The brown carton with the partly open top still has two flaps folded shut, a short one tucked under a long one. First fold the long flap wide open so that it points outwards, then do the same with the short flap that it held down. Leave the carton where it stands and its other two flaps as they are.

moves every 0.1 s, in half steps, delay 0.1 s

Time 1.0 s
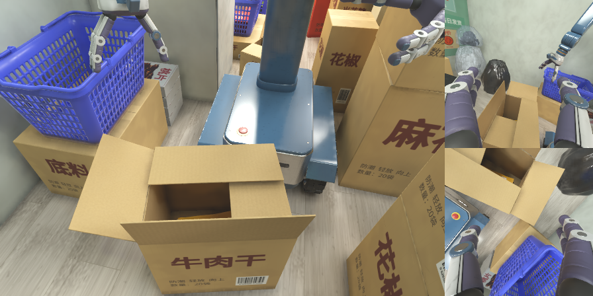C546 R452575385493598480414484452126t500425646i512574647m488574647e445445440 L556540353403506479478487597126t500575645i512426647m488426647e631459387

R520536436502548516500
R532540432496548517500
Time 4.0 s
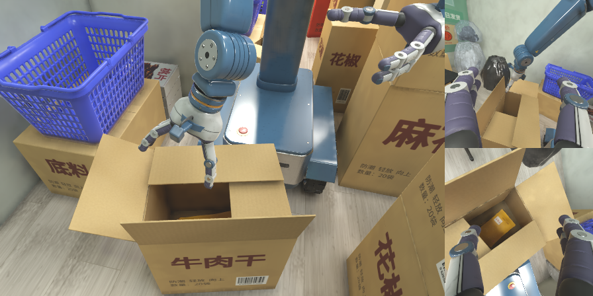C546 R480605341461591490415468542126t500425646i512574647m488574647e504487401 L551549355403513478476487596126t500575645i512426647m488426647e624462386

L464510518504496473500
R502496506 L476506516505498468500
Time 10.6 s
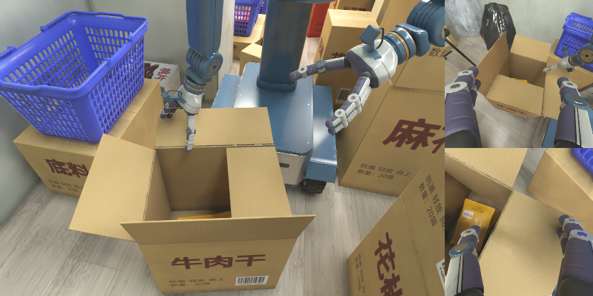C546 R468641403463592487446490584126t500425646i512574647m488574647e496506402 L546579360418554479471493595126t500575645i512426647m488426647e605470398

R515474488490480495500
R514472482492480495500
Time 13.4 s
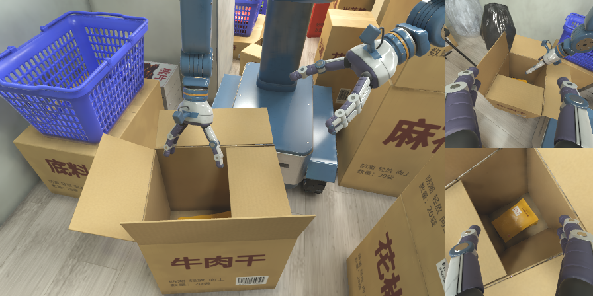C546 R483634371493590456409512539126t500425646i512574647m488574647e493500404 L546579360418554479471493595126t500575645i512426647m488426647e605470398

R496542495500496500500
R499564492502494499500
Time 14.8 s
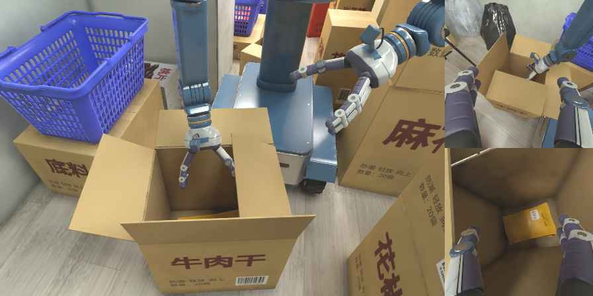C546 R495645362517585450402522503126t500425646i512574647m488574647e488516401 L546579360418554479471493595126t500575645i512426647m488426647e605470398

R561430485488476485500
R571442485486472486500
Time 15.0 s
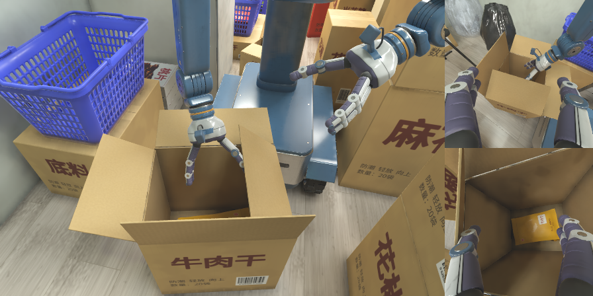C546 R500637360525582448404526494126t500425646i512574647m488574647e489509402 L546579360418554479471493595126t500575645i512426647m488426647e605470398

R580456486486472486500
R590470484485470484500
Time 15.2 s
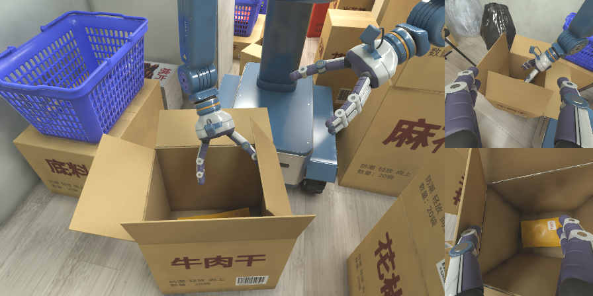C546 R508631358534578447406530483126t500425646i512574647m488574647e493505403 L546579360418554479471493595126t500575645i512426647m488426647e605470398

R596484482483468485500
R596500482482470486500
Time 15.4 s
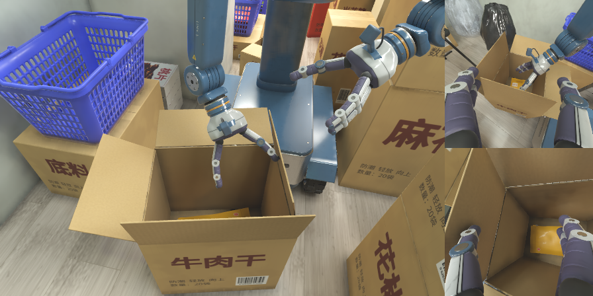C546 R518629356544573448410533471126t500425646i512574647m488574647e498505403 L546579360418554479471493595126t500575645i512426647m488426647e605470398

R595512485482470486500
R589526485480470488500
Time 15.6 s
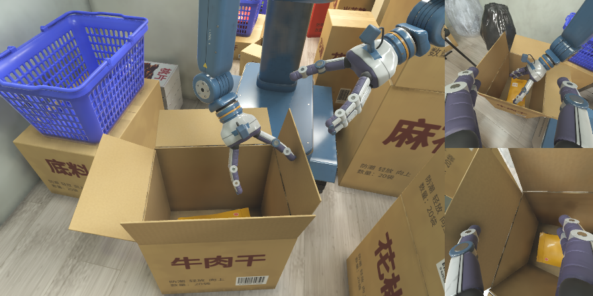C546 R529629354553567448416535459126t500425646i512574647m488574647e503508402 L546579360418554479471493595126t500575645i512426647m488426647e605470398

R579536487478470493500
R566544487476474499500
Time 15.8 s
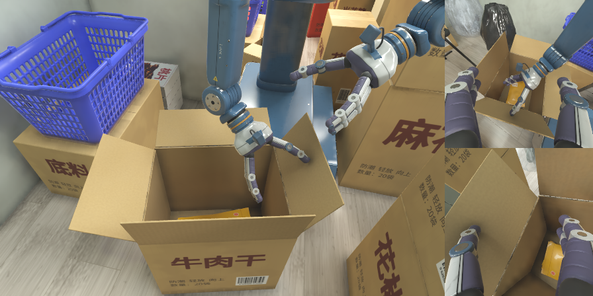C546 R539632352562561450423535447126t500425646i512574647m488574647e506515401 L546579360418554479471493595126t500575645i512426647m488426647e605470398

R553548488475476501500
R537544490477478507500
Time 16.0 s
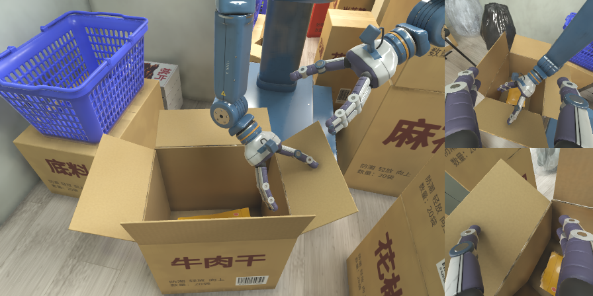C546 R546638351566557451429529437126t500425646i512574647m488574647e507523401 L546579360418554479471493595126t500575645i512426647m488426647e605470398

R521536492479482512500
R506522493481484518500
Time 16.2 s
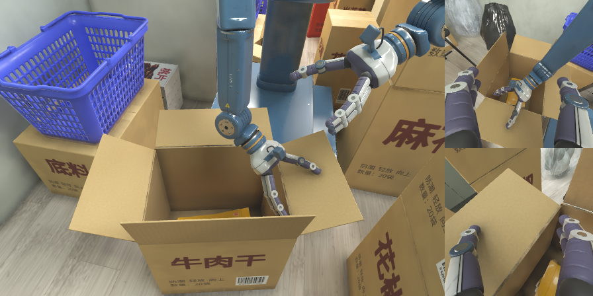C546 R549642349569555452433521429126t500425646i512574647m488574647e507530401 L546579360418554479471493595126t500575645i512426647m488426647e605470398

R492504495485484523500
R473478496489484526500
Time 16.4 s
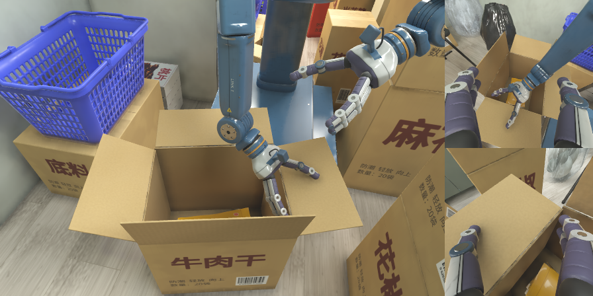C546 R549645348567557453437512424126t500425646i512574647m488574647e507533401 L546579360418554479471493595126t500575645i512426647m488426647e605470398

R455454496494488528500
R442438499498492529500
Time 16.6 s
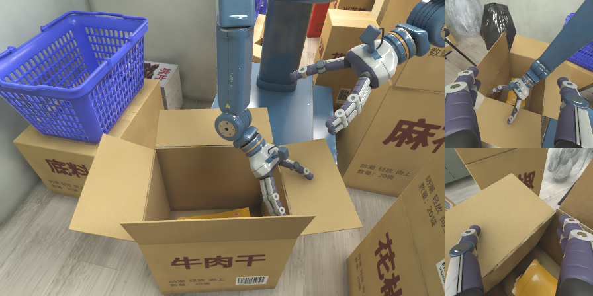C546 R545642347564562454440503420126t500425646i512574647m488574647e507529401 L546579360418554479471493595126t500575645i512426647m488426647e605470398

R434430502503494529500
R430428508505498528500
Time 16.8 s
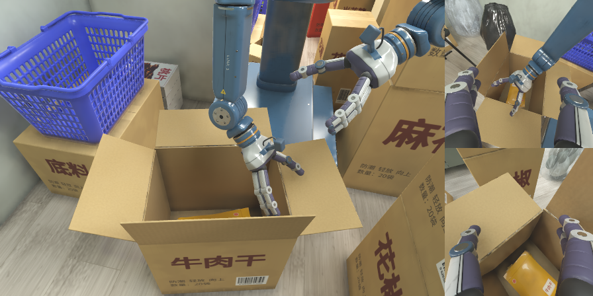C546 R538635347558568456442496418126t500425646i512574647m488574647e507520401 L546579360418554479471493595126t500575645i512426647m488426647e605470398

R427428511506502528500
R429428515505504524500
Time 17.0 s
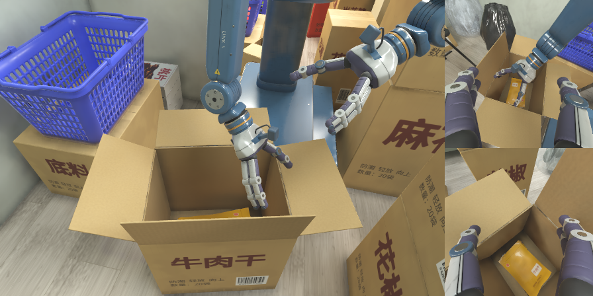C546 R530628348551575457444491418126t500425646i512574647m488574647e507509402 L546579360418554479471493595126t500575645i512426647m488426647e605470398

R427428517506506521500
R436436518505506519500
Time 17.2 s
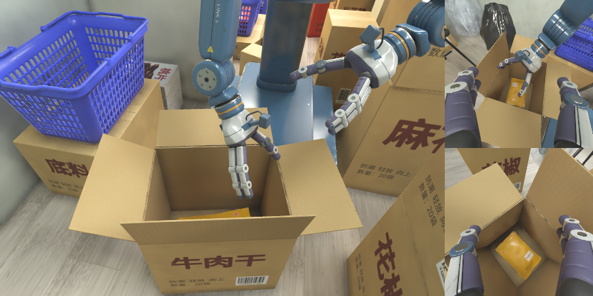C546 R522620349543580457443487419126t500425646i512574647m488574647e506499405 L546579360418554479471493595126t500575645i512426647m488426647e605470398

R443442518505506518500
R453452518503506514500
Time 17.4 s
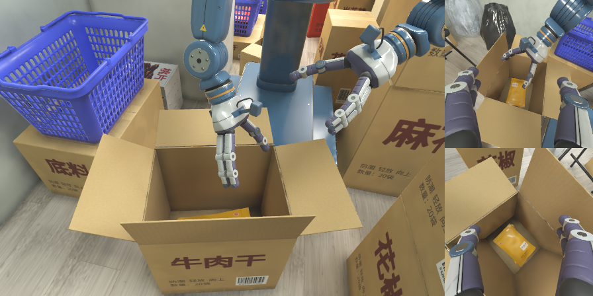C546 R513612351535584458442484420126t500425646i512574647m488574647e504488410 L546579360418554479471493595126t500575645i512426647m488426647e605470398

R465464516504504509500
R480480510
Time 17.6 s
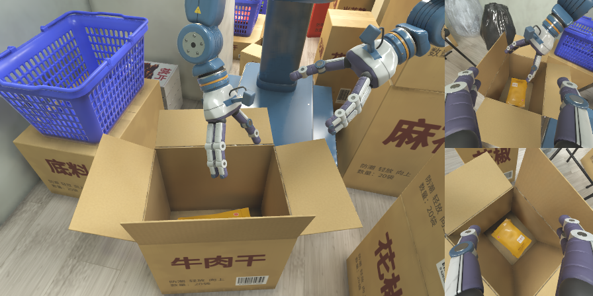C546 R508608352531586459441483421126t500425646i512574647m488574647e503484412 L546579360418554479471493595126t500575645i512426647m488426647e605470398

R496494506501502502500
hold
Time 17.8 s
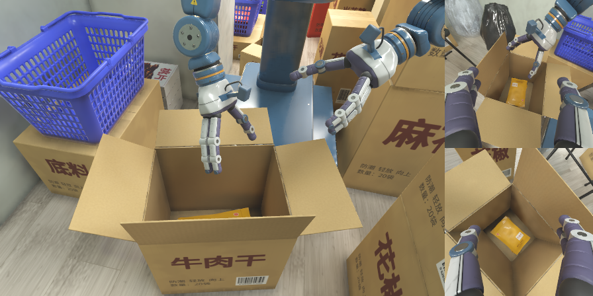C546 R507607352530586459441483421126t500425646i512574647m488574647e502483412 L546579360418554479471493595126t500575645i512426647m488426647e605470398

hold
hold
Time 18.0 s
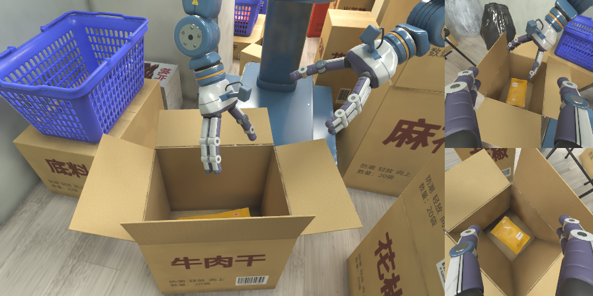C546 R508607352530586459441483421126t500425646i512574647m488574647e503483412 L546579360418554479471493595126t500575645i512426647m488426647e605470398

hold
hold
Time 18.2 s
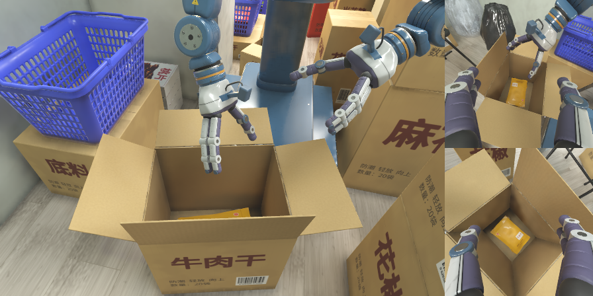C546 R508607352530586459441483421126t500425646i512574647m488574647e503483412 L546579360418554479471493595126t500575645i512426647m488426647e605470398

hold
hold
